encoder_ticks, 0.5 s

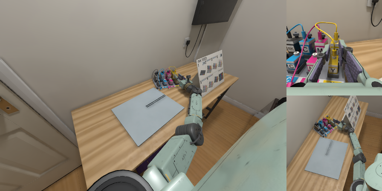R joints 83 69 -54 34 -42 39 -90, 717 -717 80, 96 -28 0, -28 -96 2, 22. Torso joints 589. Base. Head -32 41. Camera 228 -44 527, 64 -39 -66, -52 -85 0
2988,2834,1431,2440,1573,2491,1028,22,589,0,0,2048,1689,2517

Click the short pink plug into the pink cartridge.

3110,2792,1372,2619,1531,2454,1114,22,589,0,0,2048,1689,2517
